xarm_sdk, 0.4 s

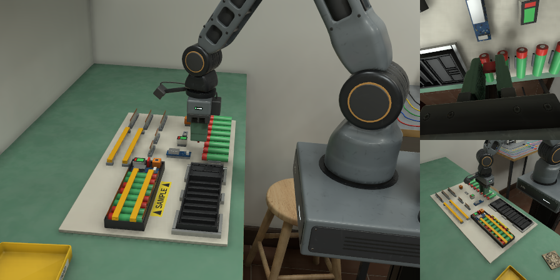R 409 -137 73, 0 0 -100, 4 -100 0, 18. Base. Camera 291 849 559, 8 -89 -45, -99 -11 5
arm.set_servo_cartesian([409.2, -137.0, 73.2, 179.7, -0.1, 2.2])
arm.set_gripper_position(162)
base.move(0.0, 0.0, 0.0)

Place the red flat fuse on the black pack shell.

arm.set_servo_cartesian([377.4, -66.1, 62.8, 180.1, 0.0, 2.2])
arm.set_gripper_position(0)
base.move(0.2, 0.0, 0.0)
